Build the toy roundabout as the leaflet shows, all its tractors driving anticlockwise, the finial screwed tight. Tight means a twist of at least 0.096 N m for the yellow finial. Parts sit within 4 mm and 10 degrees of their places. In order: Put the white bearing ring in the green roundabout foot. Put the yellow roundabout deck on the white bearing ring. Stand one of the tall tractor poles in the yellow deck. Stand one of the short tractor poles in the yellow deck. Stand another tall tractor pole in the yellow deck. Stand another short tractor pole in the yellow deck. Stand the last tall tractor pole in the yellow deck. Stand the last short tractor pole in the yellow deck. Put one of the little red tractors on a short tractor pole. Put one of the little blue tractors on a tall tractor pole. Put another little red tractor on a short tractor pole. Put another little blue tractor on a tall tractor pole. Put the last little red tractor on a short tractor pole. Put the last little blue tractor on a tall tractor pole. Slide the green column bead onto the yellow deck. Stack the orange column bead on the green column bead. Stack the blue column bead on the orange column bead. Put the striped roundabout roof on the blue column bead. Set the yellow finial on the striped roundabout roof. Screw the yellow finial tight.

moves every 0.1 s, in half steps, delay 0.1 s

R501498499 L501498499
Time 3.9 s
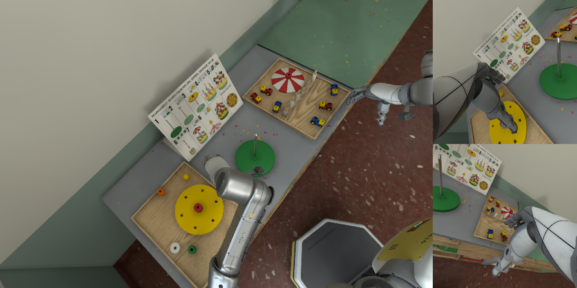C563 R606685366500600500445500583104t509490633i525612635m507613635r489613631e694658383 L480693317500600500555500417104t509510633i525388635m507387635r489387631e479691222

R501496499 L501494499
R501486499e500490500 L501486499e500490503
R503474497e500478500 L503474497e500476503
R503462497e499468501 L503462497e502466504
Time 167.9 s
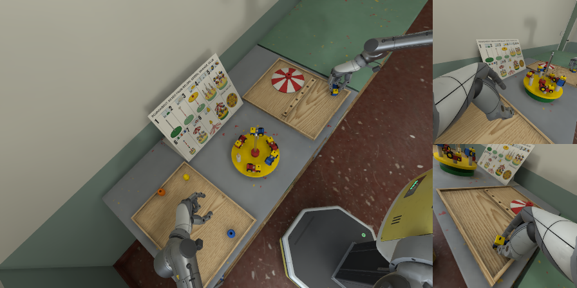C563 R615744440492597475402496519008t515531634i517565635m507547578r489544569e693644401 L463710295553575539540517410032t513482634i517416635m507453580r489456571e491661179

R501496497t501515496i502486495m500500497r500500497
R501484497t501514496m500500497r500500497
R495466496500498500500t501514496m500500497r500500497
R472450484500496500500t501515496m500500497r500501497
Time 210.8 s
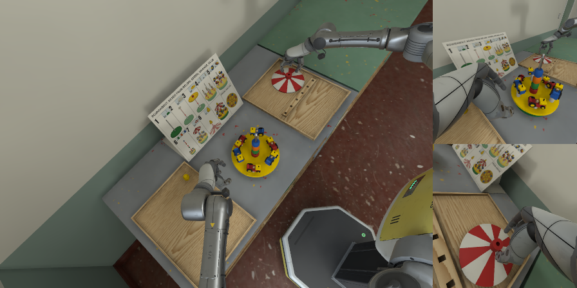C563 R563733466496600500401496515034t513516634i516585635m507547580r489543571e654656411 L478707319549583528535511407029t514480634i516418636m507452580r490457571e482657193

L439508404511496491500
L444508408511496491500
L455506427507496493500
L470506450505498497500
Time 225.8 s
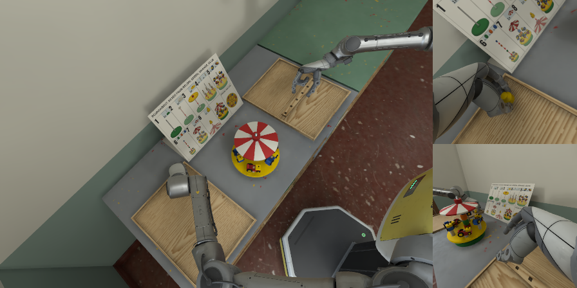C563 R564710412470575442405483527028t513520634i517581636m507547580r489543571e682652405 L432747335500600500540500408023t515472634i526433636m507433635r490457571e481673236

Lm500505500
L502484496m500506500
L503462498t501492499i499504500m500502499
L507432500t501487498i499506499m499502498r500500497
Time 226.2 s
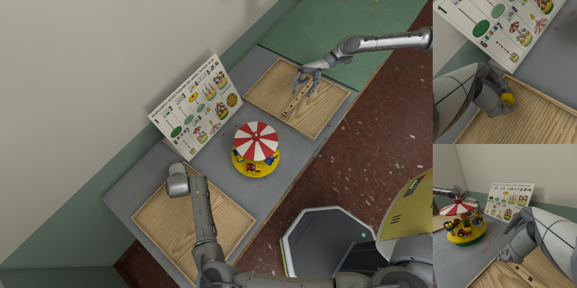C563 R564710412470575442405483527028t513520634i517581636m507547580r489543571e682652405 L432745335500600500540500408023t514474634i526434635m507436636r490457571e481673235

L515408502t501490498i499504499m499501498
L531398505500498500500t501491498i499505498m500503498r500500497
L546400510t501490498i499506498m500504498r500500497
L561408512501496497500t501489497i499507498m500505498r500500497
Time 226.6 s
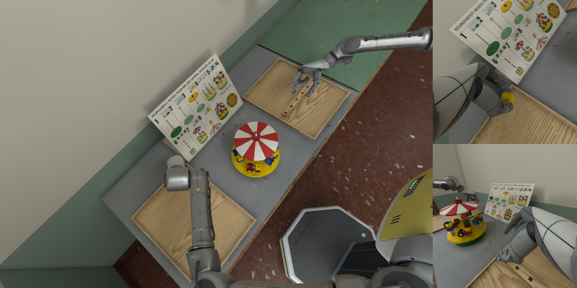C563 R564709412470575442405483527028t513520634i517581636m507547580r489543571e682652405 L437726336499600500541501409021t515471634i526434635m507435635r490457568e478666230

L575420515501496497500t501487497i499508498r500500497
L587432520499496498500t501486496m500506497r500499497e494484509
L593442523499494498500t501485496i498509497r500499497e495488519
L596448523499494498500t501485496r500499497
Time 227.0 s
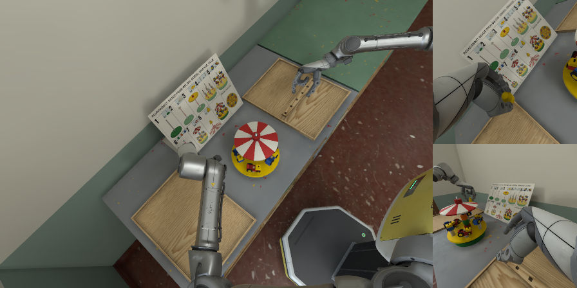C563 R564709412470575442405483527028t513520634i517581636m507547580r489543571e682652405 L456709341499600501545501411020t515471634i526435636m507435635r490456563e476661229

L598450522499494498500t501486496
L600452521499496498500t501485496r499499498
L601450523499496498500t501485496
L601450523499494498500t501485496m499505498r500498499
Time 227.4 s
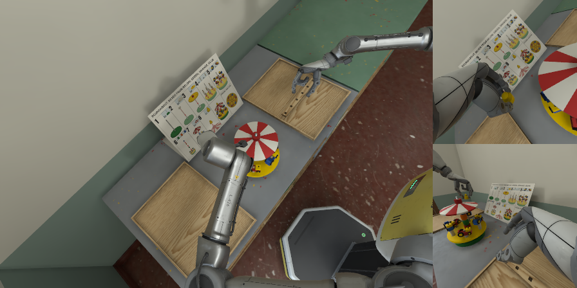C563 R564710412470575442405483527028t513520634i517581636m507547580r489543571e682652405 L477698346500600501548501413020t515471634i525435635m507435635r489455561e476662236

L598452522500494500500t501485496
L599450524500494500500t501485496
L601452523497494499500t500485496e507484577
L600454521497496499500t500485496e512484582
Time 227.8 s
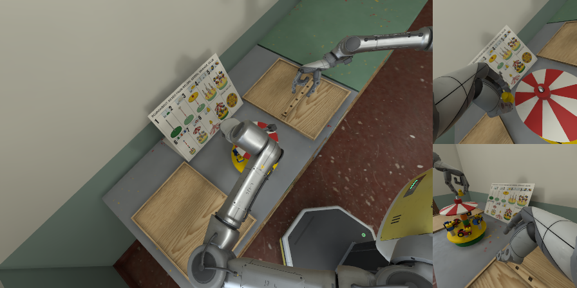C563 R564710412470575442405483527028t513520634i517581636m507547580r489543571e682652405 L497688352499600501553501415020t515471634i525435636m506435635r489453560e477661250

L590462520499496498500t500485496e518492576
L562486514t500485496
L534508505500498500500t500485496i499509497
L512512497t500486496
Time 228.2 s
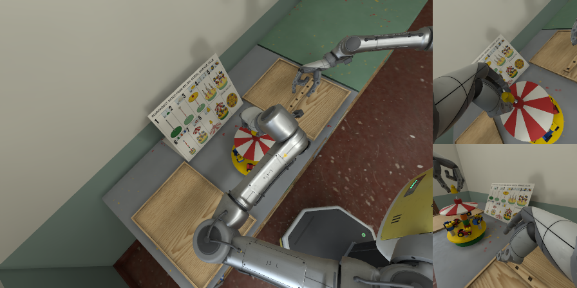C563 R565710413469575442405482527028t513520634i517581636m507547580r489543571e682652405 L511684355500600500555501416020t515471634i525435636m506435635r489453560e480660260

L502504496t500486496
Lt500486496
Lt500485496
Lt500485496
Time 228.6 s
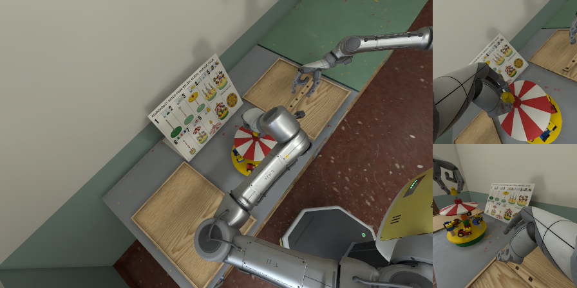C563 R564710412470575442405483527028t513520634i517581636m507547580r489543571e682652405 L511686355500600500555501417020t515471634i526435635m506435635r489453560e481661261

Lt499486496
Lt499486496
Lt499486497
Lt499486497
Lt499486497m500505499
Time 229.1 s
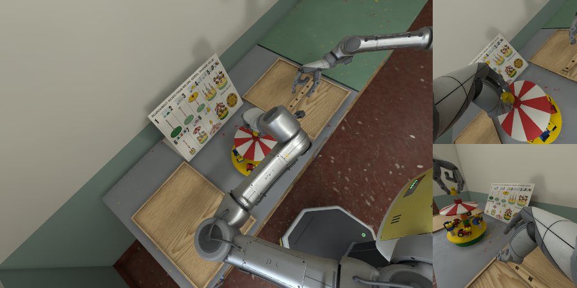C563 R564710412470575442405483527028t513520634i517581636m507547580r489543571e682652405 L511685355500600500555501416020t515471634i526435635m506436635r489453560e481661261

L501500497502500496500t499485496
L498502497506500491500t499485496
L495506496510500489500t499485496
L495508496512500488500t499485496
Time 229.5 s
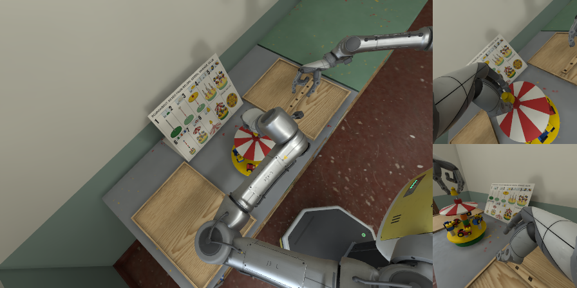C563 R564710413469575442405483527028t513520634i517581636m507547580r489543571e682652405 L511686356504600503555501416020t515471634i526435635m506436636r489453560e481663259

L496508498509500492500t499485496
L499510498t499485496
L501512497t499485496i498509497
L502510496t499485496
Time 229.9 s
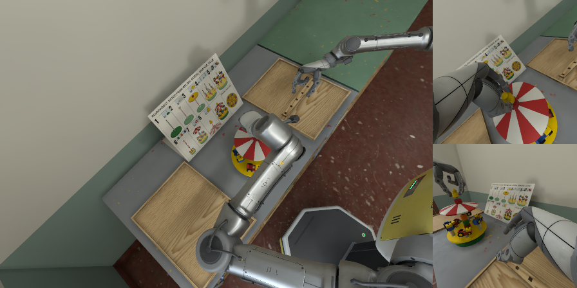C563 R564709412470575442405483527028t513520634i517581636m507547580r489543571e682652405 L511688356508599508555502416020t515471634i526435635m506436636r489453560e481666255

L502506496t499486496
Lt499486497
L502500496t498486497
Lt498486497
Lt499489497i499508497m500504498
Lt499496499i500503499m500501499
Lt500500499i500499500m500499500
Lt500501500
Li499499500m500499500
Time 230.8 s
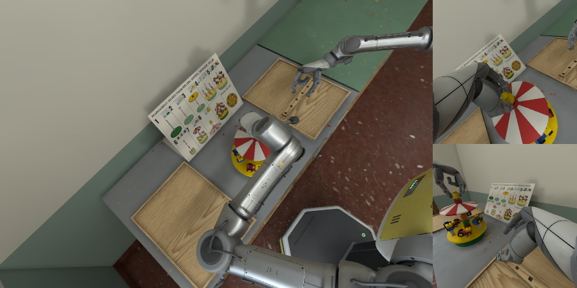C563 R564710412470575442405483527028t513520634i517581636m507547580r489543571e682652405 L511689356508599508555502417022t515472634i526434635m506435635r489453560e481667254

Lt500501500i500499500m500499500
L501498497t500502500i500498500m500498500
L501486497t499505500i500492500m500492500r500501503
L500470496500498500500t499508500i500489500m500485499r500501505
L500448496t499508500i500489500m500488500r500501506
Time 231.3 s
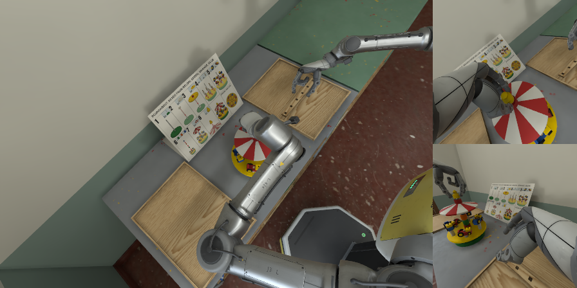C563 R564710412470575442405483527028t513520634i517581636m507547580r489543571e682652405 L511688356508599508555502417031t514476634i526428636m506428636r489454562e481666255

L501436497498500501500t499504500r500501506
L503454498493502507500t500501500r500501505
L505484497488502514500t500498500r500502504
L505510497489500513500e500480523
